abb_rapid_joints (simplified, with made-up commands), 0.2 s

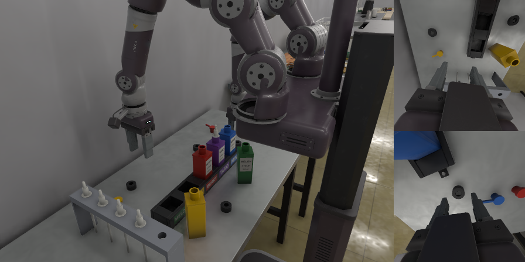R joints 12 37 65 80 -4 -3 -88, 325 -244 69, 1 0 -100, 98 -17 1, 56. L joints 18 26 29 106 3 19 -115, 385 294 241, 1 -1 -100, -100 8 -1, 56. Torso joints 862. Base. Camera -178 809 688, 50 -73 -46, -83 -55 -3
T_ROB_R: MoveAbsJ [12.0,37.2,65.0,80.0,-3.7,-2.7,-88.3], v10, fine, tool0;
T_ROB_R: g_MoveTo 55.6;
T_ROB_L: MoveAbsJ [18.5,26.3,28.8,106.0,2.5,18.7,-115.3], v10, fine, tool0;
T_ROB_L: g_MoveTo 56.0;
Set_torso [862.1];
Set_base [0.0,0.0,0.0];

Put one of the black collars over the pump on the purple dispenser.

T_ROB_R: MoveAbsJ [12.1,40.4,64.3,78.6,-0.4,-3.4,-92.0], v80, fine, tool0;
T_ROB_L: MoveAbsJ [25.2,31.2,24.8,98.1,0.6,25.7,-102.9], v300, fine, tool0;
Set_torso [862.9];
Set_base [-0.2,-0.1,0.0];
